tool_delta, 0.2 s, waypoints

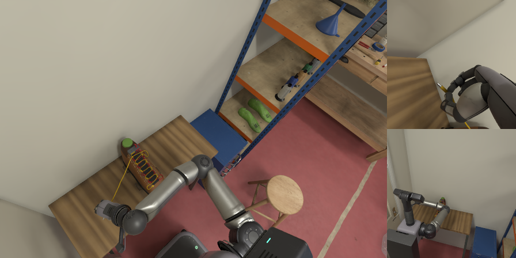R -180 836 130, -14 97 19, -93 -20 31, 0, tips 15 32 90, 16 45 91, 6 37 54, -8 35 49. Base. Camera 1043, 14 84 52, 99 -17 0

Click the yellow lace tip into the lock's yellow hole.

R547520420487492489500t501504498i500496498m500500500r500500501 B500500500
